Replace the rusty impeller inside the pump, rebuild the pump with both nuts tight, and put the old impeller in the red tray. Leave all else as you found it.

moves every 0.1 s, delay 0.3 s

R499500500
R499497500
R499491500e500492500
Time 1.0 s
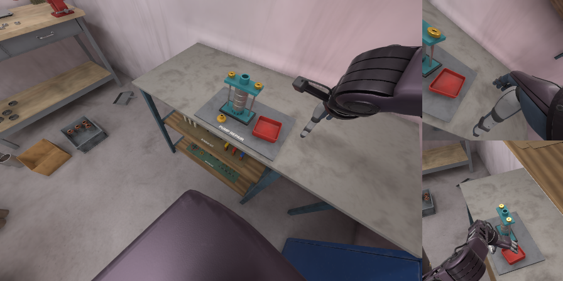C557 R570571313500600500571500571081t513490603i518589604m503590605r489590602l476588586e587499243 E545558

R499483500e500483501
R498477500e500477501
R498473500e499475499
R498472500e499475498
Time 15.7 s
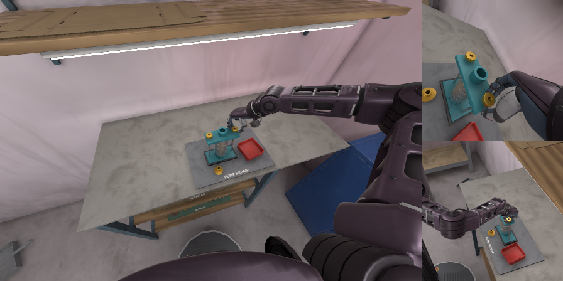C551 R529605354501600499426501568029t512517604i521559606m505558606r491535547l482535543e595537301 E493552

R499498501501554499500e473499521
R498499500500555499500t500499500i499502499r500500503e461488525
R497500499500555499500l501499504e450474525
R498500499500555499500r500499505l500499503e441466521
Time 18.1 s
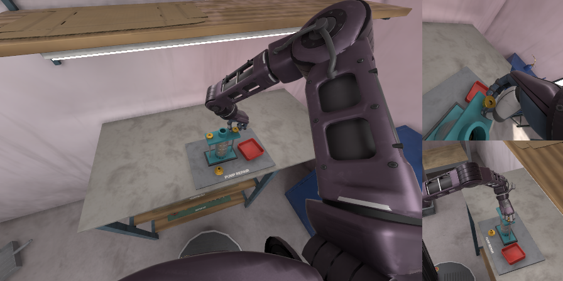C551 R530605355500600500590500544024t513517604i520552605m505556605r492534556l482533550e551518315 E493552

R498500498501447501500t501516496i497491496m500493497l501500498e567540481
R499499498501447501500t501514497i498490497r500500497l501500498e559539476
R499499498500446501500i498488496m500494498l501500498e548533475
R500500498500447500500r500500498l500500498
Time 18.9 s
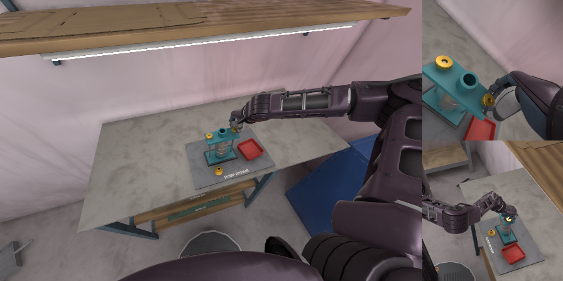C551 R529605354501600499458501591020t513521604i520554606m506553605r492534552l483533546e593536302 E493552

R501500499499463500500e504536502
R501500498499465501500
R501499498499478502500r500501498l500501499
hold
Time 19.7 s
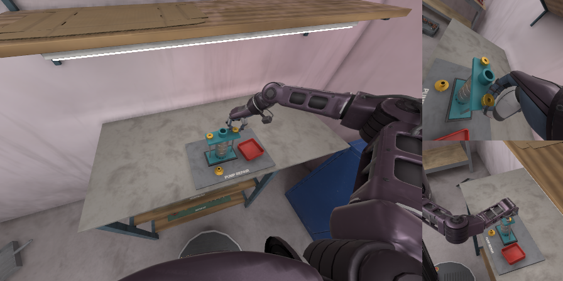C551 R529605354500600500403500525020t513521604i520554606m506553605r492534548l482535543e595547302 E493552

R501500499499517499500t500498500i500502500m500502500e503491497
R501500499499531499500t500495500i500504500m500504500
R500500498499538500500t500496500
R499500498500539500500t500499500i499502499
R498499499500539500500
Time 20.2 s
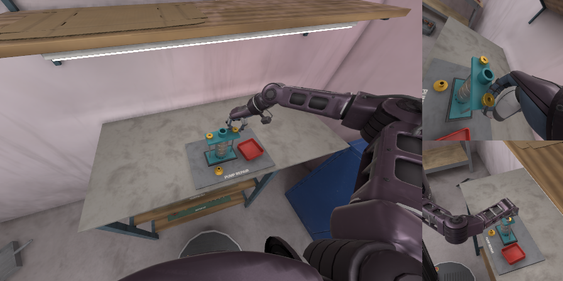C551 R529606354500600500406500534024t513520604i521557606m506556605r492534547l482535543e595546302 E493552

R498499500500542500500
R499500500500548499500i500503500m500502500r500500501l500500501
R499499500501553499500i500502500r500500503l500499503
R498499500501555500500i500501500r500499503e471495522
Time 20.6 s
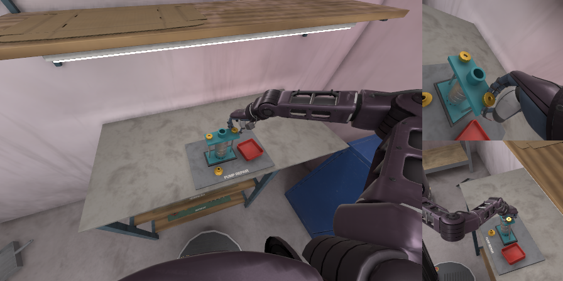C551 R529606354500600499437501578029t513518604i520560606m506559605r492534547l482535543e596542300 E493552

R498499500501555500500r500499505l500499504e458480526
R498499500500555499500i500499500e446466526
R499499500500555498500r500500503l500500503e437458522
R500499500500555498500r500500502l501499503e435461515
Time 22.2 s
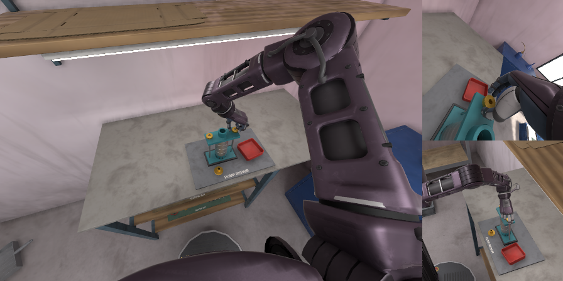C551 R529605354500600499599500514031t513518604i520561606m506561605r492533555l482533550e548522317 E493552

Ri500494500m500495500
R499499499500496500500t500503499i500498499m500499499e498495498
R499499498500478500500t500511498i499498499m500498499e501486494
R498499498501458500500t501517496i499496498m500496498r500500498l501500498
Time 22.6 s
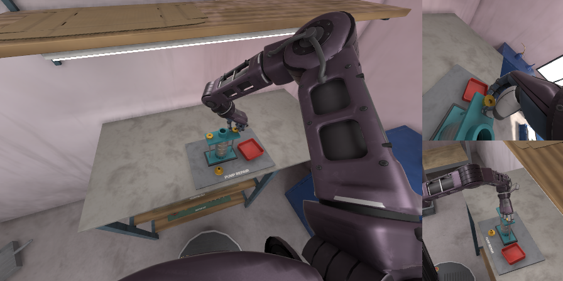C551 R529605354500600499599500515023t513519605i520554606m505555606r492533555l482533550e548522317 E493552

R499499498500448500500t500518495i499494498m500494497e534492492
R501500498499446501500i499493498m500493497r500500497e551507493
R501500498500446501500i499491498m500492497l501500498e564521491
R501500498500446501500t498515496r500500498e571532486
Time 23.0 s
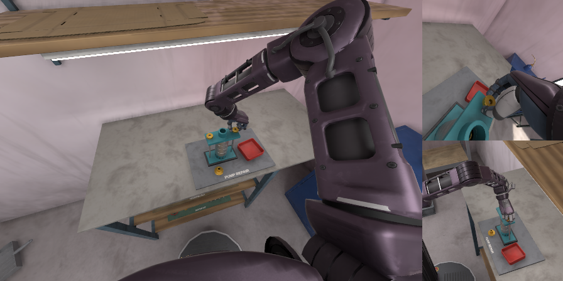C551 R529605354500600499590500544020t514521605i520553605m505554605r492533554l482533549e550517314 E493552

R501499498500445501500r500500498l500500498e571540480
R501499499501446501500e562542476
R502500499501447501500t497516496i498492497r500500498l500500498e546531476
R502500499500448500500e533521479
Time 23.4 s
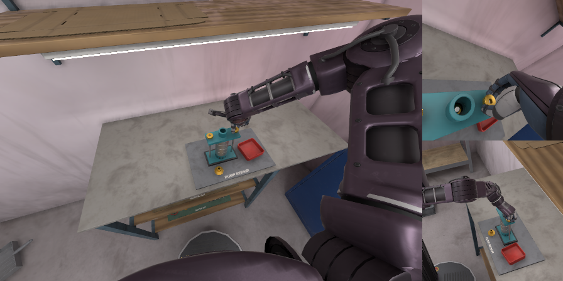C551 R529605354500600498533501594019t515522604i521553606m505554605r492533552l483533547e574524311 E493552

R502500499500454500500
R502500500501460501500t497515496r500501499l500501499
R502500501501464501500
R502500501500464500500e504520500
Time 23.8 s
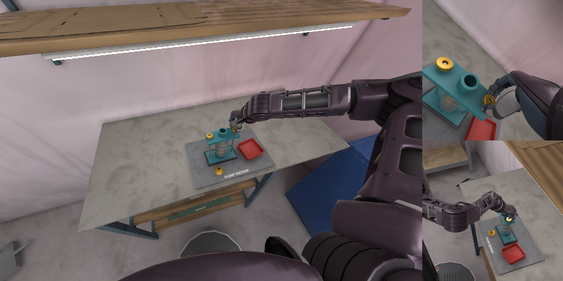C551 R529605354501600498459502591019t515523605i520553606m506555605r492533549l482533545e593536303 E493552

R502500501500462500500t496514496r499501499l500501499e503533502
R502500501500464501500
R501500501500477501500
hold
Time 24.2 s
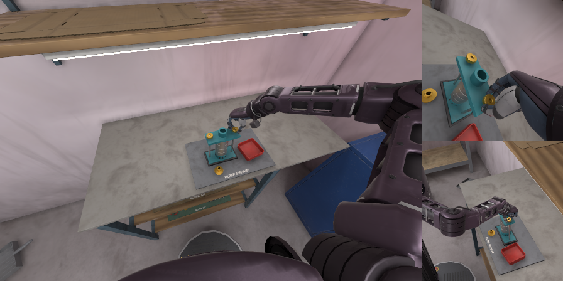C551 R529605354501600499418501557019t515522605i520553606m506555605r492534548l482534544e596540302 E493552

Rr500501499
hold
Rt497510497i499493498m500493498r500501500
Rt499503499i500498499m500498499r500500501
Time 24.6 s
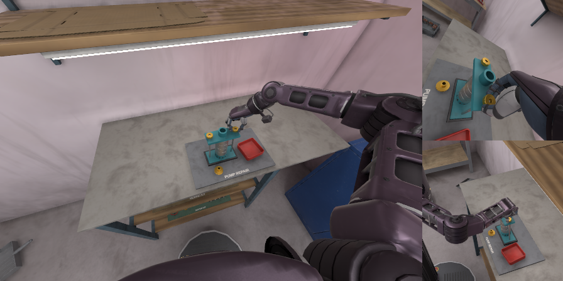C551 R529604354500600500403500526019t515523605i520554606m506555605r491535548l482535543e595547303 E493552

R501500502500505500500t500499500i500501500m500501500
R502500502500519499500t500497500i500504500m500503500r500499500
R502500501500532499500t499495500i499506500m500505500r500499500
R500500499500539500500t499495500i499506500m500505500r500499504l500499501
R498499498500539500500t499498500i499504500m500503500r500499503l500498505e500483498
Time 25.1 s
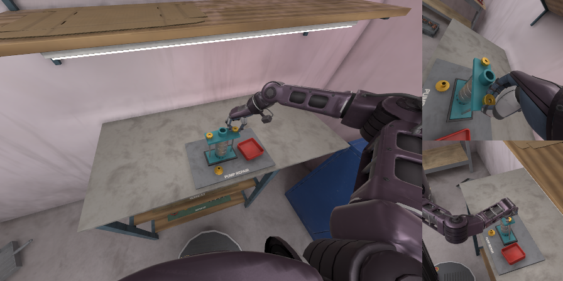C551 R529604354500600500404500528022t515522605i521555606m506556606r492535548l482535543e595546303 E493552

R498499498500539500500t499500500r500500503l500499503
R498499500500543500500i500499500r500501503
R499500500501549500500t499500500m499499500r500500503l500500501
R499499501501554500500t499500500r500500503e479501518
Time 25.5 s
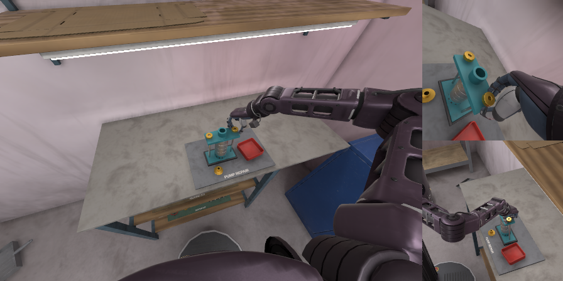C551 R529605354501600499429501570033t514517605i520562606m506562606r492534550l482534545e596541300 E493552

R498499500501555500500e467493524
R498499500500555499500r500500502l500500501e456478526
R498499500500555499500l501500501e445468525
R499498500500555499500l501500501e438462520
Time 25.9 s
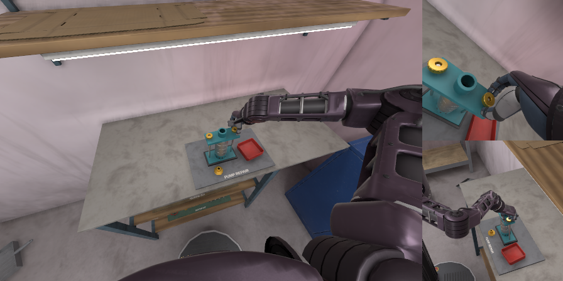C551 R529605354500600499488501599031t513517605i520561606m505561606r492534554l482533547e591541305 E493552

R500499499500555499500l500500501e436465514
R501498499500556498500l500500501e437472509
R500498499500555499500l500500501e442482505
R498498499500541500500e458490502
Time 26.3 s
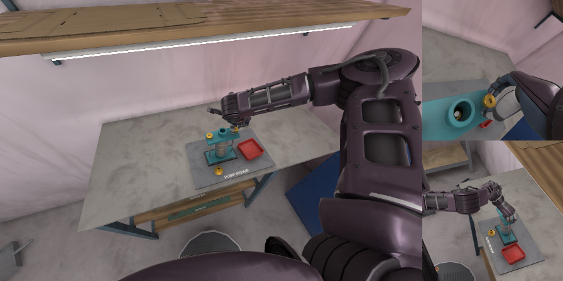C551 R529605354499600499561501579031t513517605i520561606m505561606r492534556l482533548e571530314 E493552

R498499499500520500500
hold
R500499499
R499499499
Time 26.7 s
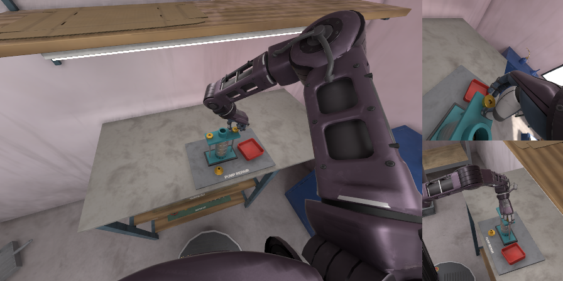C551 R529605354500600500598500519031t513517605i520561606m505561606r492534556l482533549e549521316 E493552

Rt500502500i500497500m500498500
Rt500506500i500493500m500494500
Ri500493500
Rt500501500i500493500m500494500
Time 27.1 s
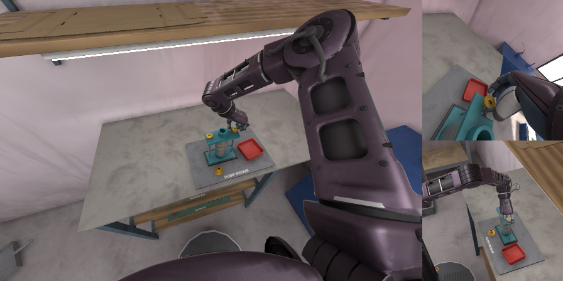C551 R529605354500600499599500514031t513517605i520561606m505561606r492534556l482533549e547521317 E493552

R500499499500499500500i500493499m500494499
Rt500504499i499497499m500498499
R499499498500499500500t501512497i499497498m500497498r500500499
R498499498500486500500t501518495i499495498m500496497r500500497l500500498e500491496
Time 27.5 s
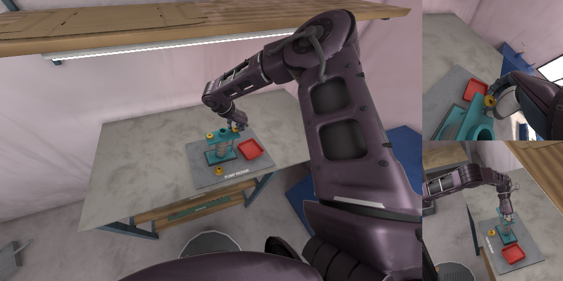C551 R529605354500600499599500514023t513520605i520554606m505556606r492534556l482533549e548521317 E493552

R499499499500465500500t501519495i499493498m500494497l501500498
R500499498500451500500t501517496i499492498
R501499498500447500500m500493498r500500498l501500498e544498492
R501499498500446501500t499516496r500500498e561515492
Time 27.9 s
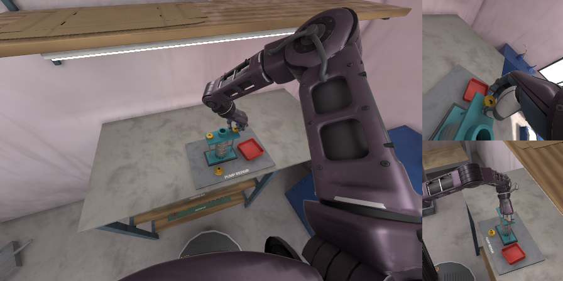C551 R529605354500600499598500522020t513521604i520553605m505554605r492534555l482533549e548520316 E493552

R500499499500446501500r500500498l500500498e571529489
R500499498500446501500e572538483
R501499498500446501500m500493497r500500498l500500498e565542478
R501499499501447501500e553535475
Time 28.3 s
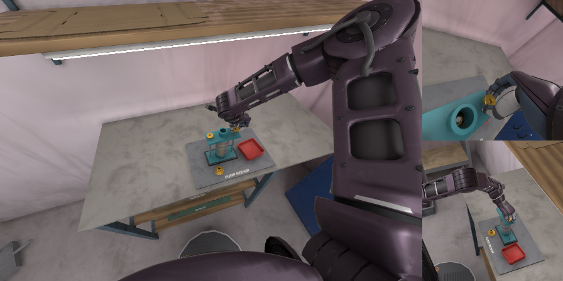C551 R529605354500600499558501582019t515522605i521553606m505554605r492534552l483533546e564519313 E493552

R502500499501447500500e537526478
R502500499500451500500t497515495r500501498l500501499
R502500500500458501500
R502500500500463501500e506502495
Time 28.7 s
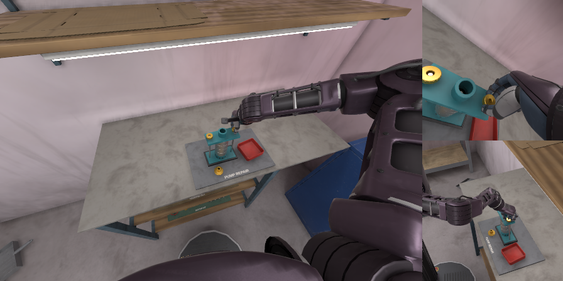C551 R528605354500600498484502599019t515522605i521553606m505555605r492534550l482533544e589534305 E493552

R502500501500464501500e506517498
R501500501500463500500e505532501
R501499501500462501500t497514496i498491497m500491497r499501499l500501499
R501499501500472501500e497523505
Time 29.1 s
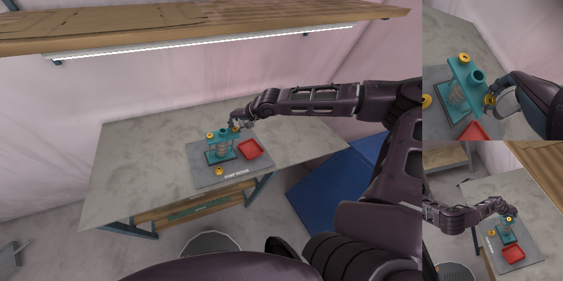C551 R529605354501600499429501570019t514523604i521554606m505555605r492535548l482534543e595536301 E493552

R501499501500487501500
R501499501
hold
Rt497513496m500492497r500501500
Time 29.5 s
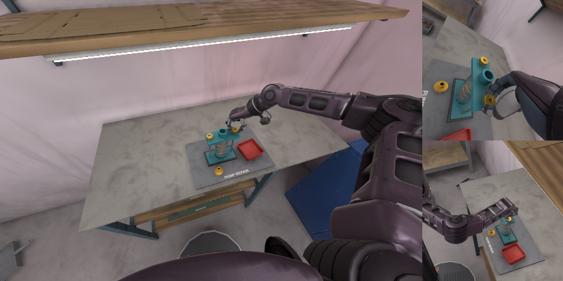C551 R529606354500600500404500528019t514523604i521554606m505555605r491535547l482535543e595548302 E493552

Rt498506499i499496499m500496499
R501500501500502500500t500499500i500501500m500501500r500499500
R501500501500513499500t500497500i500503500m500503500r500499500
R501500501499528499500t500496500i500504500m500504500e505482494
R500500500499538500500t499495499i499506499m500505499r500500501l500499501
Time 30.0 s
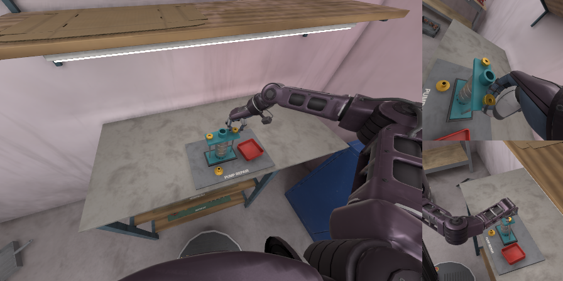C551 R529606354500600500403500525020t514522605i521554606m506556606r491536547l482535543e595549303 E493552

R499499499500540500500t499497500i499506499m500503499r500499505l500498504
R498498498500539500500t499499500i498504499l500499503e498488500
R498499499500540500500i499500500l500500504
R499500500501547500500r500500502l501499503
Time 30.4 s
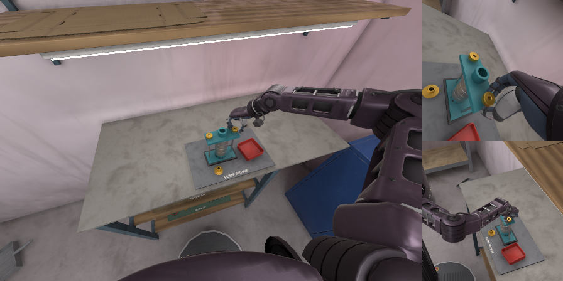C551 R529605354501600499421501561031t514518604i521561605m506561605r491535548l482535543e596542300 E493552

R499499500501552500500r500500502l501499503
R498499501501554500500i500499500l501499502e472498522
R498500500500555499500r500500502e461485526
R498499500500555499500l500500501e449470526
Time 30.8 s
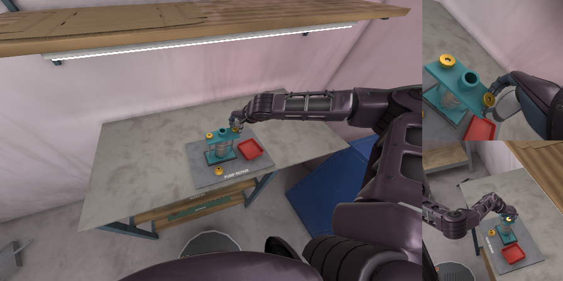C551 R529605354500600499472501596032t513517604i520562605m506561605r491534553l482533548e594540302 E493552

R499499499500555499500e441464522
R500499499500555499500r500500501e437463516
R500499499500555499500e437468510
R500498499500556499500e439477506
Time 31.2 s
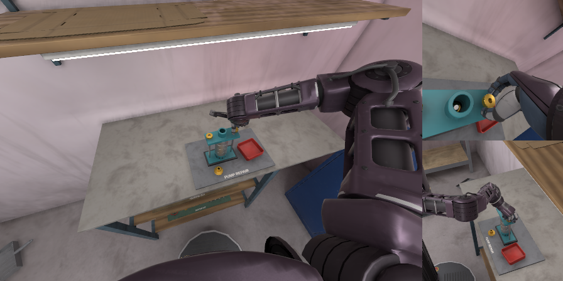C551 R529605354499600499547501588032t513517604i520561605m506561605r492534555l482533550e579535311 E493552

R499498499500549499500e450487503
R498498500500529499500
hold
hold
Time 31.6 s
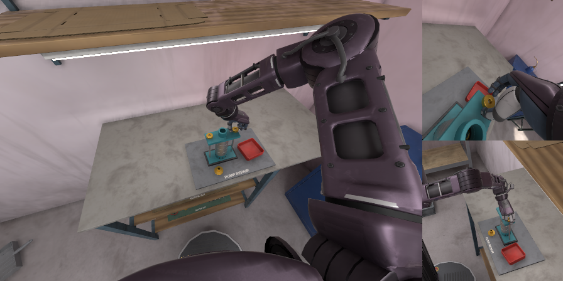C551 R530605354500600500596500530032t513517604i520561605m506561605r492534556l482533550e555522316 E493552

hold
hold
Rt499502500i500498500m500498500
Rt499505500i500495500m500496500
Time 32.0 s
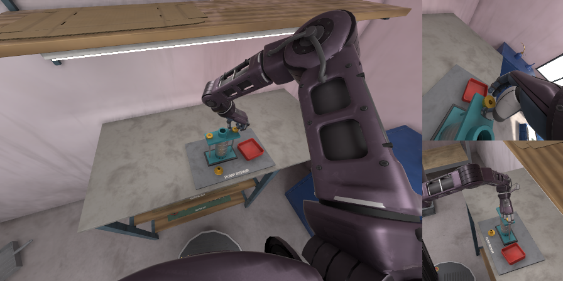C551 R529605354500600500599500514032t513517604i520561605m506561605r492534556l482533550e548521317 E493552

Rm500496500
R499499498500499500500t500499500i500495500m500496500
Rt500499500i500495500m500496500
Ri500495500m500496500
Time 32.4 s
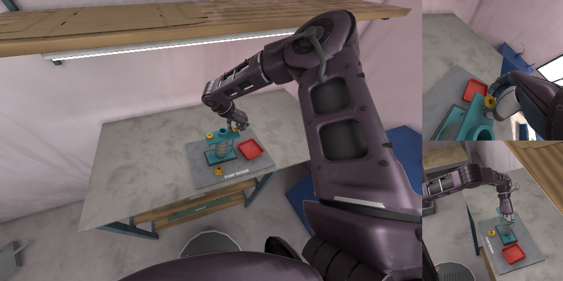C551 R529605355500600499599500514027t512519605i520558605m506559605r492534556l482533550e548522317 E493552

R499499499500499500500i500495500m500496500
R499499499500495500500t500502500i500499500m499500500e498495498
R499499499500478500500t501508498i499498499m500498499r500500499e503487494
R499499499500459500500t501514497i499495498m500496498r500500497l500500498
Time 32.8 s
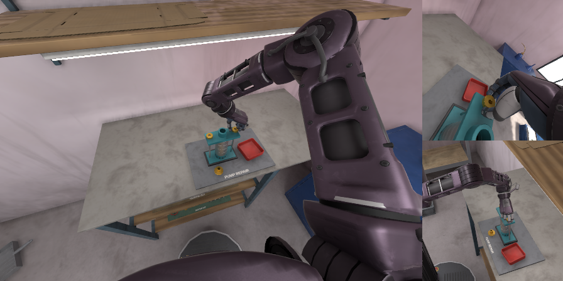C551 R529605354500600499599500515023t512518605i520553606m506555605r492534556l482533550e548521317 E493552

R499500497500449500500t501517496i499493498m500494498l501500498e534491492
R500500497500446501500t500515497e551506493
R500500498499446501500t498515496i499492497m500493497r500500498l501501498e565520491
R501500498500446501500t497514496m500492497r500500498e571533486
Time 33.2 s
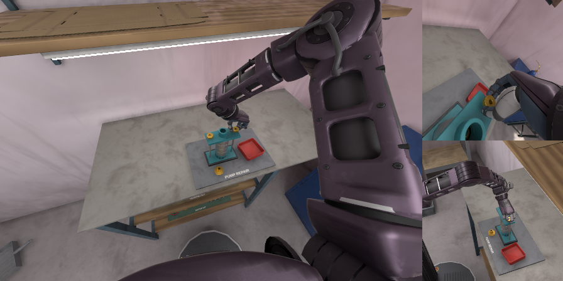C551 R529605355501600499585500553020t514520604i520552605m505554605r492534554l482533549e551517314 E493552

R501500498500446501500r500500498l500500498e569541481
R501499498500446501500i498492498r500500498l500500498e562542476
R502500499501447500500e547532476
R502500499501449500500r500500498l500500498e533521479
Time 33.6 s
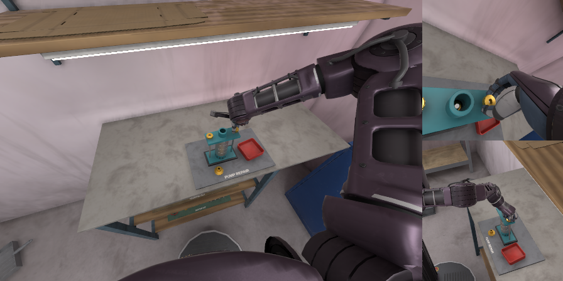C551 R529605354500600499524501597019t515521604i521552605m506554605r492534551l483534547e574523311 E493552

R502500499500454500500
R503500499500460501500
R503500500500464501500t497513496r500501499l500501499
R502500501500464500500e504520500
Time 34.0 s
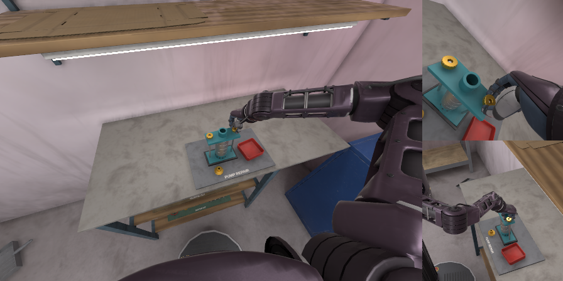C551 R529605354501600499452501588020t514522604i520553606m506555605r492534549l482533544e593536303 E493552

R502500501500462500500e503536503
R502500501499465501500
R502500501499478502500t496513497r500501499l500501499
hold
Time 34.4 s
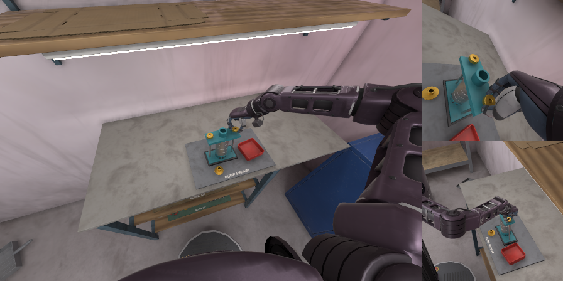C551 R529605354501600500413501550020t514522604i520553606m506555605r492535548l482534543e596539301 E493552

R501500501500499500500
hold
Rt497509498i499493498m499494498
Rt499503499i500498499m500498499
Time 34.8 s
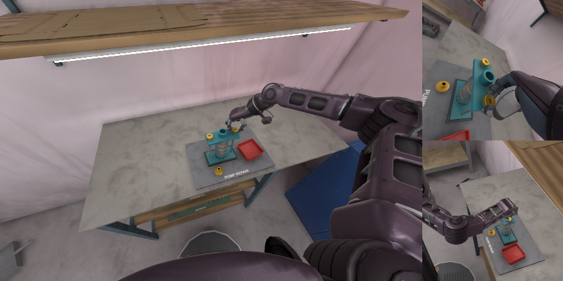C551 R529606354499600500403499525020t513522604i520553606m506555605r492535547l482535542e595549303 E493552

R502500502500505499500t500499500i500501500m500501500
R502500502500519499500t500497500i500504500m500503500e504490496
R501501501499533499500t500495500i499506500m500505500
R500500499499539500500t499496500i499506499m500505500r500498502l500500502e503478495
R499499498500539500500t499498500i499505499m500503500r500499505l500499503
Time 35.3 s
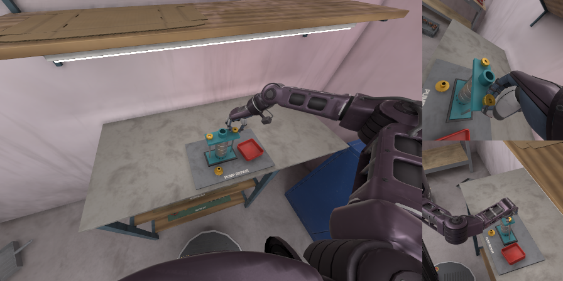C551 R529606354500600500404500527022t514521605i521555606m506556606r492535547l482535542e595548302 E493552

R498499498500538500500t499500500i500501500l501498505
R498499499500542500500r500500503l500499503
R499500500501548500500r500500502l501498503e488502511
R499499501501553500500r500500502l501499502
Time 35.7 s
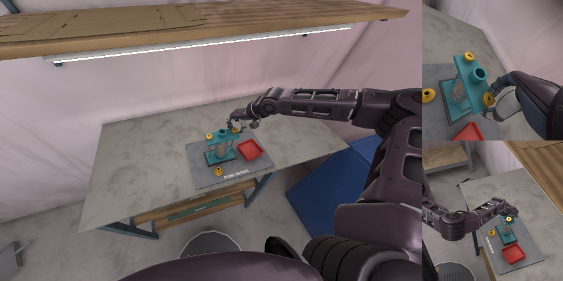C551 R529606354501600499428501570032t513517605i520562605m506561606r492534549l481535544e596541300 E493552

R498499501501555500500l501499502e470496523
R498499500500555499500r500500502e458481526
R498499500500555499500l500500501e448468525
R499499500500555499500e439462521
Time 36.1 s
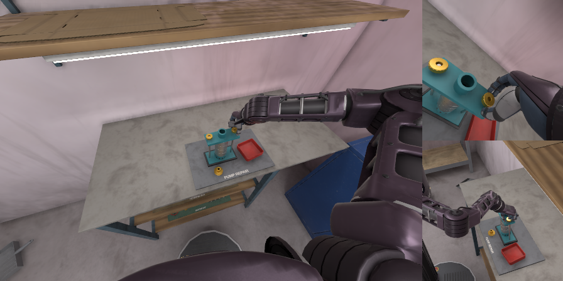C551 R529606354500600499486501599032t513517605i520561606m506561606r492534553l482532548e591541305 E493552

R500499499500556498500e435464515
R500499499500555498500e437471509
R500498499500555499500e442481505
R499498499500543500500e457489502
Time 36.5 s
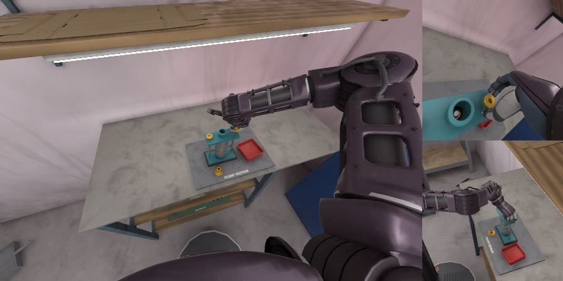C551 R529606354499600499560501580032t512517605i520561606m506561606r492534555l482532550e571531314 E493552

R498498499500522500500
hold
hold
hold
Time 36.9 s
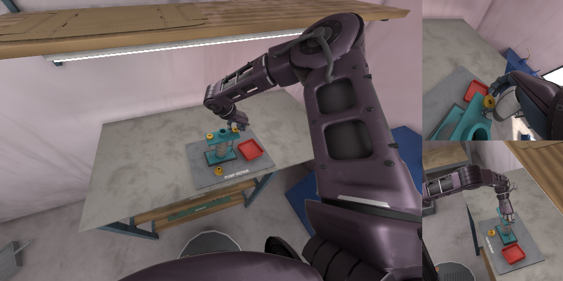C551 R530606354500600500598500519032t512517605i520561606m506561606r492534555l482532550e549522317 E493552

hold
Rt500505500i500494500m500494500
hold
R499499499500499500500t500505500i500493500m500494500
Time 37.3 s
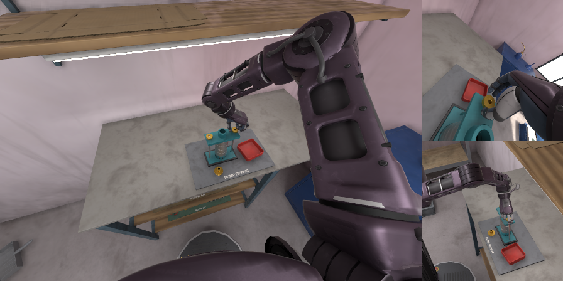C551 R529605354500600499599500514032t512517605i520561606m506561606r492534555l482532550e547522317 E493552

Rt500499500i500493500m500494500
Ri500493500m500496500
R499499499500496500500t500503499i499498499m500498499e499496499
R499500499500478500500t501511498i499497498m500497498e503487495
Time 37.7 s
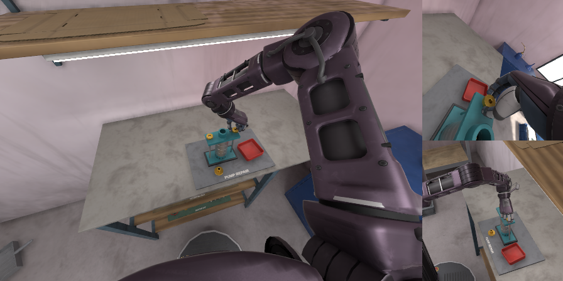C551 R529605354500600499599500514024t512520605i520555606m506556606r492534555l482532550e548522317 E493552

R499499499500458500500t502517496i499495498m499495497r500500497l500500498
R499499498500448500500t501519495i499493498m499493497l501500498e534491491
R500499498500446501500l501500498e551505492
R500500498500446501500t499516495r500500498l501500498e565520491
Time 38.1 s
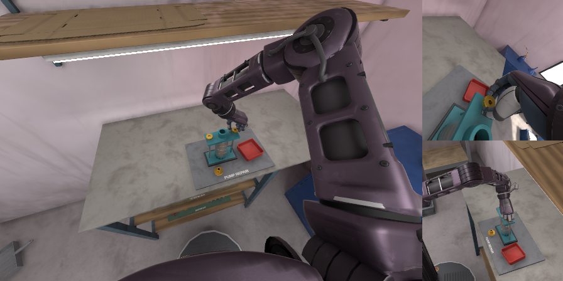C551 R529606354500600499596500527021t513519605i520552605m506554605r492534555l482532550e548520316 E493552

R500500498500446501500t499516496i498492497r500500498l500500498e570533487
R500499498500447501500e568541481
R501499499500446501500r500500498l500500498e560540476
R501499499501447500500e546531476
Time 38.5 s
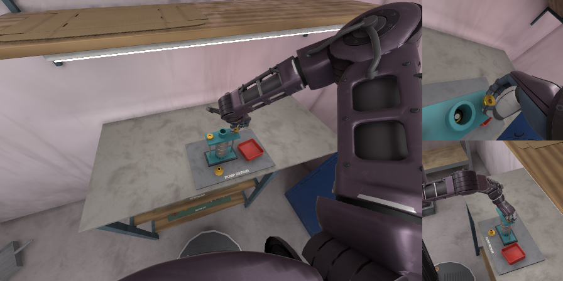C551 R529606354500600499551501586019t514521604i520553606m505554605r492534552l483532547e567521313 E493552

R501500499501449500500t498515496i499491497r499500498l500501498e533520479
R502500499500454501500
R502500499499460501500
R502500500500464500500t497514496i498490497m501492497r500501499l500501499e503504498
